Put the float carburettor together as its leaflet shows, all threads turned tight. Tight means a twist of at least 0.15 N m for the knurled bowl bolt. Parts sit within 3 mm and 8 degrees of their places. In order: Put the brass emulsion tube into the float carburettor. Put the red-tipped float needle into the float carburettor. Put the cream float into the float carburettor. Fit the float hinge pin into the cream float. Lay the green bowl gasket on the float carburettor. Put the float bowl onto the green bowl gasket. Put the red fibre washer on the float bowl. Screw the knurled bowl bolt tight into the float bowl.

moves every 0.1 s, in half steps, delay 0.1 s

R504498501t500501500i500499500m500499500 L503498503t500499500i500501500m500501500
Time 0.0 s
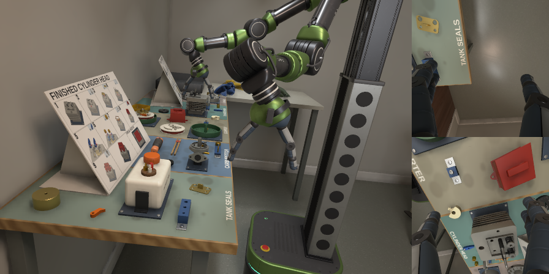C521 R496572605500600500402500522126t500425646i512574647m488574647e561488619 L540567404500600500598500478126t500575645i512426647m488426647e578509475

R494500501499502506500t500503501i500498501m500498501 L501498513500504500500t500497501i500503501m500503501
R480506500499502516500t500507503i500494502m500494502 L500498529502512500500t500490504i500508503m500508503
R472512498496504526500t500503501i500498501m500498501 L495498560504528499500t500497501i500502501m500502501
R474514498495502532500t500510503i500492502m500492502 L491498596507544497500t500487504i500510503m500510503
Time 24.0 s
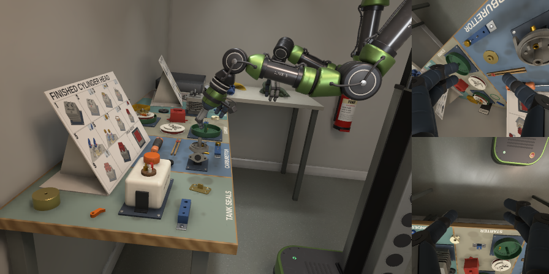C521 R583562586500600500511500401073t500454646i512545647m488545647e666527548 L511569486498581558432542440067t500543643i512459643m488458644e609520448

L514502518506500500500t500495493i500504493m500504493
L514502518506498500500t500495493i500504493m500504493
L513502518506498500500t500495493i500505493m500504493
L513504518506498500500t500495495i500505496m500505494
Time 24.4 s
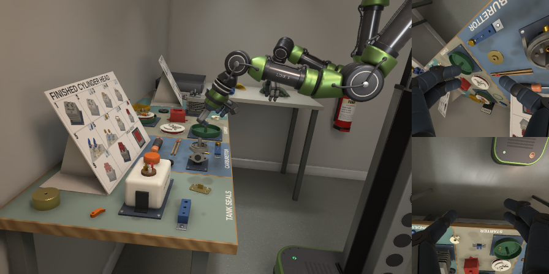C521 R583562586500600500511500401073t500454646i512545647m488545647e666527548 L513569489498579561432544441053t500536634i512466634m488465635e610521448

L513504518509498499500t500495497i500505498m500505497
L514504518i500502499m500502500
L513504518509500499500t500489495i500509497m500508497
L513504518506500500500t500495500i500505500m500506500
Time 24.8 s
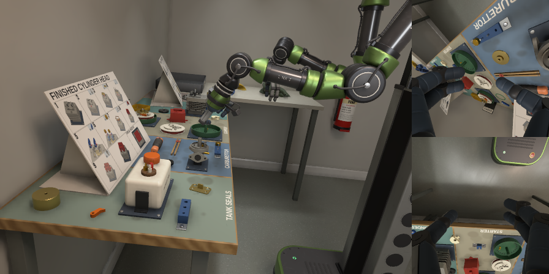C521 R583562586500600500511500401073t500454646i512545647m488545647e666527548 L514570492497577564433546442043t500530629i512471630m488470631e612521448

L513504518506498500500t500496501i500504501m500505500
L513506518506498500500t500499501i500501501m500502500
L513506518506498500500t500490495i500507497m500508497
L513508516508500501500t500495500i500505500m500505500
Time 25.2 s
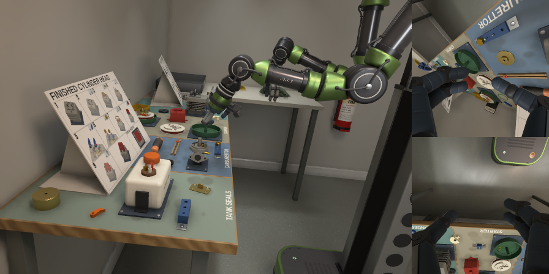C521 R583562586500600500511500401073t500454646i512545647m488545647e666527548 L516571495497574567433548443031t500524629i512476630m488476630e614522448

L513510516508500501500i500504501m500504501
L513512516508498501500t500499503i500503502m500503502
L511512515507498498500t500497502i500504501m500504501
L511512515507498498500t500496501i500505500m500505500
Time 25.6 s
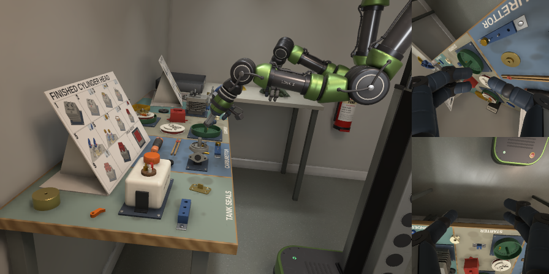C521 R583562586500600500511500401073t500454646i512545647m488545647e666527548 L517573497496572570434550445020t500519629i512481631m488481631e615523448

L508512512506500500500t500495500i500505500m500505500
L508516512506500500500t500497498i500502499m500503499
L509518510506498500500t500490494i500507496m500507496
L509520510506498500500t500495500i500505500m500505500
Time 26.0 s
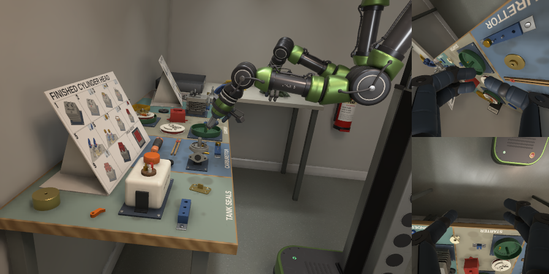C521 R583562586500600500511500401073t500454646i512545647m488545647e666527548 L519575499497569572434553446010t500514629i512486630m488486630e616523448

L508526507506498500500
L508538507506498500500t500499503i500503502m500503502
L506562507506500500500t500497501i500504500m500504500
L507582505t500496501i500505500m500505500
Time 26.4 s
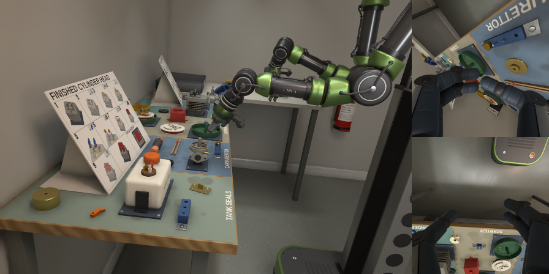C521 R583562586500600500511500401073t500454646i512545647m488545647e666527548 L520579501496567574435554447000t500509629i512491631m488492631e617523448

L506586502t500496497i500503498m500503498
L504576501t500490493i500508496m500508496
L502550501t500484487i500513492m500513492
L503528499t500484488i500513492m500514492
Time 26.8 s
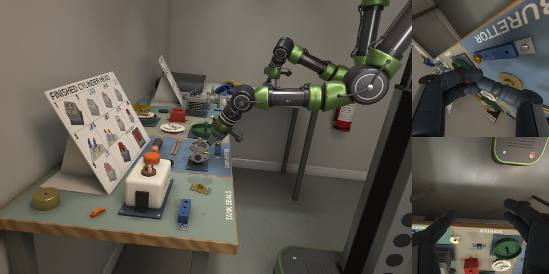C521 R583562586500600500511500401073t500454646i512545647m488545647e666527548 L520592502496566575434555449000t500503627i512496629m488496629e615523449

Lt500490493i500509495m500509495
Lt500498499i500502499m500502499
Lt500502502i500500501m500500501
Lt500504502i500498501m500498501
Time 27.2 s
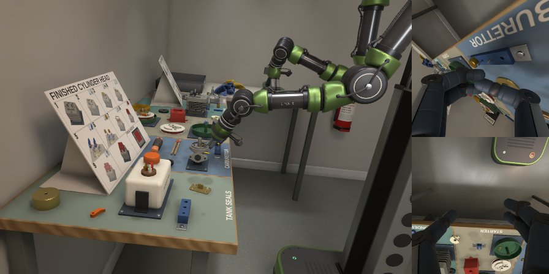C521 R583562586500600500511500401073t500454646i512545647m488545647e666527548 L520594501496566575434555448000t500501626i512497629m488498629e614522449

Lt500504502i500498501m500498501
hold
Lt500501500
Lt500501500
L502502501
L502508501t500501501
L502518501
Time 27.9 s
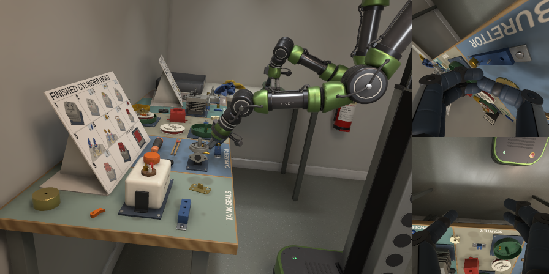C521 R583562586500600500511500401073t500454646i512545647m488545647e666527548 L520595501496566575434555448000t500504627i512495630m488496630e614522449

L502526501t500500501i500501500
L502530501
L502530501
L501526503
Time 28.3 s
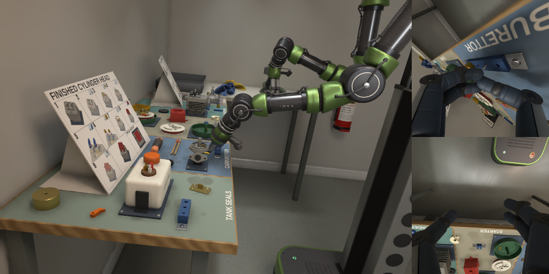C521 R583562586500600500511500401073t500454646i512545647m488545647e666527548 L520598502496566575434555449000t500504628i512496630m488496630e613522449

L503518503m500501500
L502510505
L502504507
L502500507
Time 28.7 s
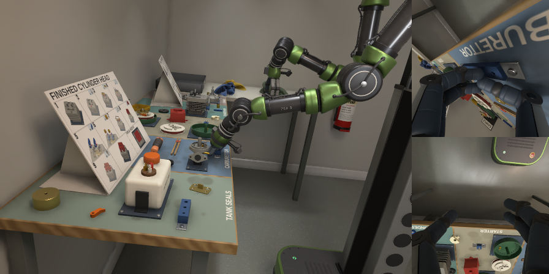C521 R583562586500600500511500401073t500454646i512545647m488545647e666527548 L520602502496566575434555448000t500504628i512496630m488496631e611521450

L502500507
L502500507
hold
hold
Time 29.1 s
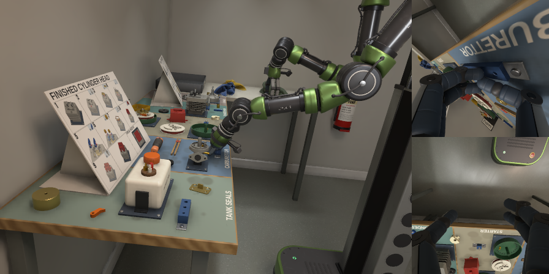C521 R583562586500600500511500401073t500454646i512545647m488545647e666527548 L520602503496566575434555448000t500504628i512496630m488496631e611521450

hold
L502498501t500501501i500499500m500499500
Lt500504501i500497500m500496500
Lt500506501i500495500m500494500
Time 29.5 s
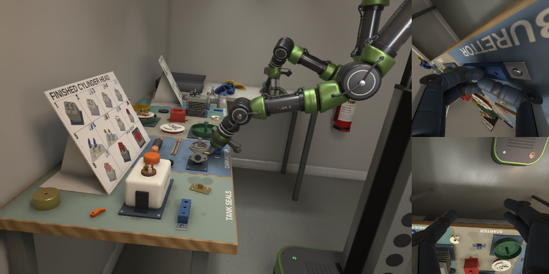C521 R583562586500600500511500401073t500454646i512545647m488545647e666527548 L520602504496566575434555448000t500504628i512495630m488496631e610521451

Lt500506501
Li500497501
Lt500502501m500499500
L503498499
hold
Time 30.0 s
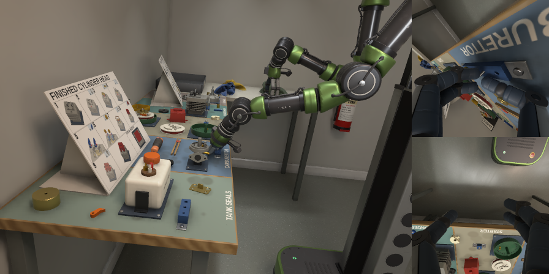C521 R583562586500600500511500401073t500454646i512545647m488545647e666527548 L520602504496566575434555448002t500510629i512491631m488490631e610521451

Lt500501501
L502500501
Lt500501501
L501500503
Lt500502502
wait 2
Lt500498501i500503500m500503500
L502502501t500495500i500505500m500505500
Lm500505500
Lt500498499i500501499m500501499
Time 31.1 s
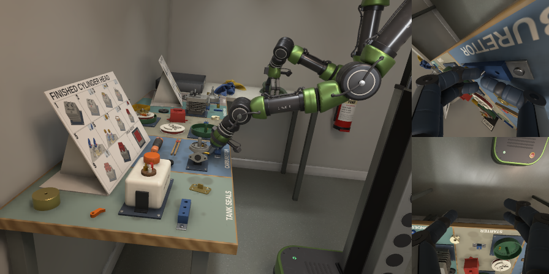C521 R583562586500600500511500401073t500454646i512545647m488545647e666527548 L520602504496566575434555448000t500508630i512493631m488492631e610520451

L503500499i500501499m500500499
hold
Lt500499500i500502500m500501500
hold
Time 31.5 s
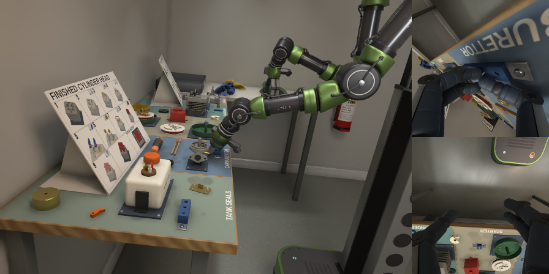C521 R583562586500600500511500401073t500454646i512545647m488545647e666527548 L520602504496566575434555448000t500506629i512494631m488494630e610520451

hold
Li500502499
L503498499
L503496499
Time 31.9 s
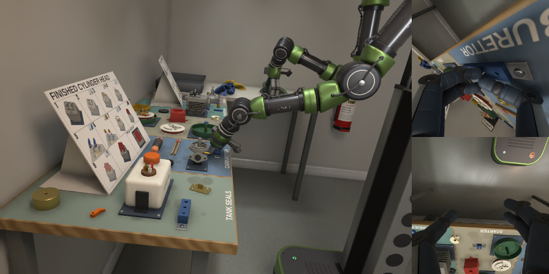C521 R583562586500600500511500401073t500454646i512545647m488545647e666527548 L520602504496566575434555448000t500506629i512494631m488494630e610520451

L503494499
L500490500
L500488500
L500484500
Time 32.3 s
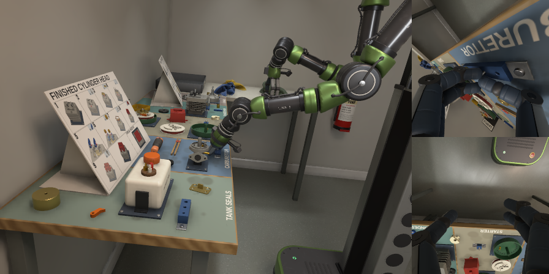C521 R583562586500600500511500401073t500454646i512545647m488545647e666527548 L520602504496566575434555448000t500506629i512494631m488494630e611521451

L503478499
L503474499
L503472499
L503476499
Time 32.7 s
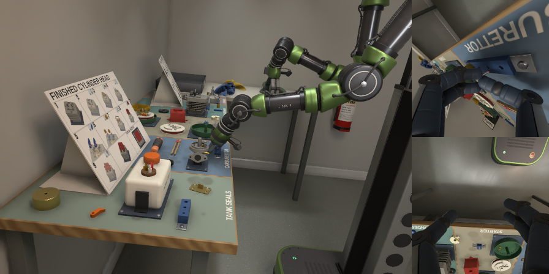C521 R583562586500600500511500401073t500454646i512545647m488545647e666527548 L520599504496566575434555448000t500506629i512494631m488494630e612521450

L503480499
hold
hold
hold
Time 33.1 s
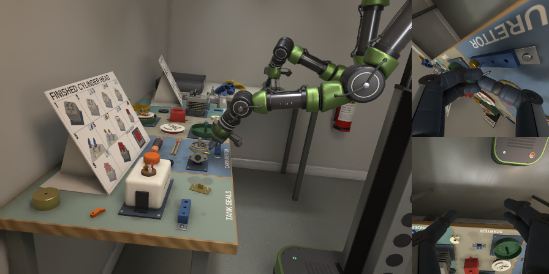C521 R583562586500600500511500401073t500454646i512545647m488545647e666527548 L520596504496566575434555448000t500506629i512494631m488494630e613522450

hold
R492498488497496501500 L502486501
R480500473494490500500t500505500i500496500m500496500 L502472501
R459500450487480500500t500503500i500497500m500497500 L501448498
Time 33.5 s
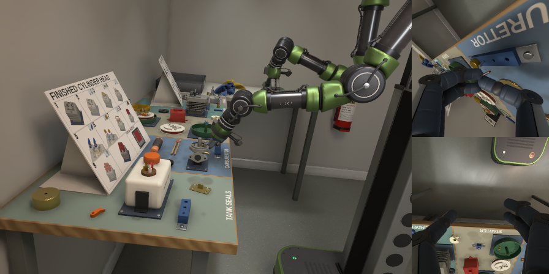C521 R582562585500600499512499401073t500454646i512545647m488545647e666527548 L520595504496566575434555448000t500506629i512494631m488494630e613522450

R443502429483472500500t500507500i500495500m500495500 L500428496500498500500
R429502411478466502500t500517497i500486498m500486498 L498416489502494501500
R420502399475462503500t500502500i500498500m500498500 L494412481503486499500
R416502394473460503500t500506499i500494500m500494500 L490422469504472500500
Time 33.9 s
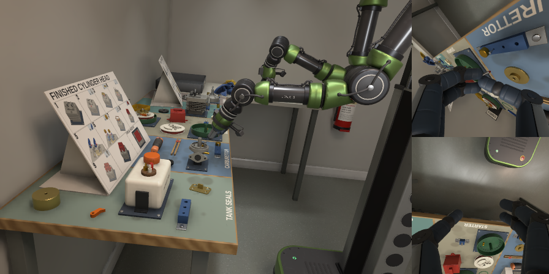C521 R574563574501600491526491404052t500467645i512535646m488535646e661528550 L520585503495566575435555447000t500506629i512494631m488494630e616523449

R412500392473460505500t500496501i500502501m500502501 L485436456509458499500
R412500392472460507500 L483456444513448499500
R412500392471460508500t500499500i500499500m500499500 L477472436517442500500
R412502392472460511500i500499500 L476486433522442500500
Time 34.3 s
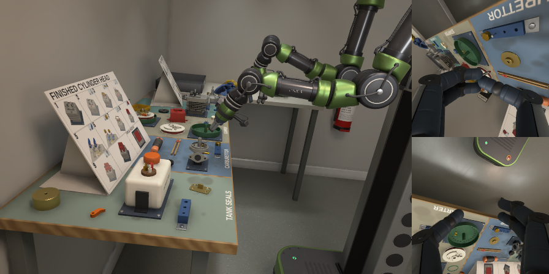C521 R560563558502597477546479414055t500464645i512536647m488536647e651528551 L517575497479562575448558437000t500506629i512494631m488494630e621525447

R412502392472460513500t500502500i500497500m500497500 L475494431525442501500
R412502392472462513500t500505499i500496499m500496499 L473498430530442500500
R412502392471462515500t500503500i500497500m500497500 L473500430534444500500
R414502393470462517500t500505499i500496499m500496499 L473502430538446501500
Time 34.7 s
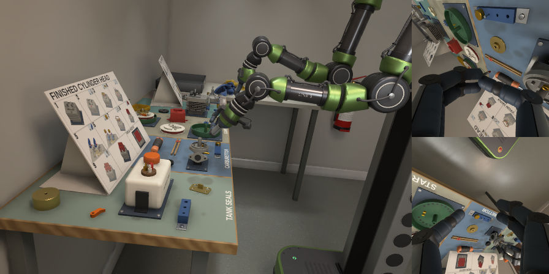C521 R546564541503593464564470429048t500467645i512532646m488532646e641527551 L512574486456552573468567433000t500506629i512494631m488494630e627526444

R413502395470464517500t500511498i500491499m500491499 L473504430542450503500
R412502394471464519500t500502500i500498500m500498500 L475506431544454504500
R412502394471466519500t500508499i500493499m500493499 L475508435544458504500
R412502394471466521500t500499501i500500501m500500501 L480510445537466503500
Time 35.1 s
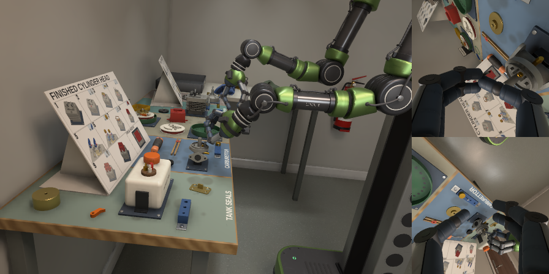C521 R533564524504587451579467448036t500474644i512527646m488527646e630525549 L507574476437536568484580443000t500506629i512494631m488494630e630527442

R412502394470466523500t500505500i500496500m500496500 L486510458527476502500
R412502394471468525500t500500501i500500501m500500501 L491506473516486502500
R413502395471468525500t500505499i500496499m500496499
R417504398471470525500t500497501i500500501m500500501
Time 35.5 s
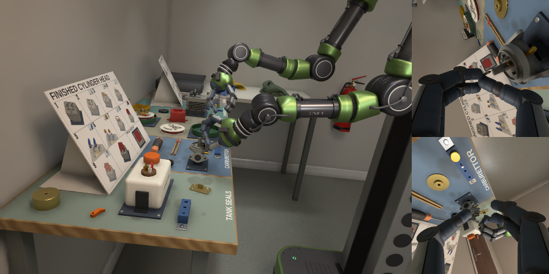C521 R519565507505579439590470469031t500477645i512525646m488524646e619521547 L504575469428526564490588454000t500506629i512494631m488494630e631527441

R421502404474474524500
R433502422477480521500i500501501m500501501
R451500443483486517500
R470500467489492511500
